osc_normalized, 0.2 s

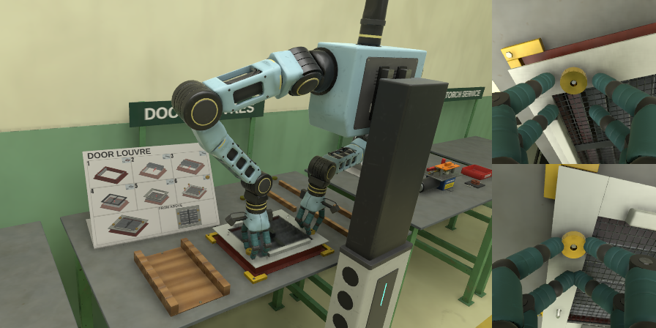R 125 43 58, 8 1 -100, -16 99 0, 17, tips 19 -16 130, 19 16 130, -19 5 127, -19 -5 127. L 113 277 57, -3 -8 -100, 96 -29 0, 34, tips 19 25 131, 19 -26 131, -19 -24 131, -19 24 131. Base. Camera -606 924 685, 73 -59 -35, -60 -79 9

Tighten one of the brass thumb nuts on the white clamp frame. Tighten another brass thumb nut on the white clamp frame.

[-0.011, -0.040, 0.005, 0.003, 0.006, -0.610, 0.97, 0.000, -0.006, 0.006, 0.000, 0.000, 0.007, 0.000, 0.007, 0.004, 0.000, -0.003, 0.007, 0.000, 0.000, 0.000, 0.000, 0.000, 0.000, 0.39, 0.000, 0.000, 0.000, 0.000, 0.000, 0.000, 0.000, 0.000, 0.000, 0.000, 0.000, 0.000, 0.000, 0.000, 0.000]
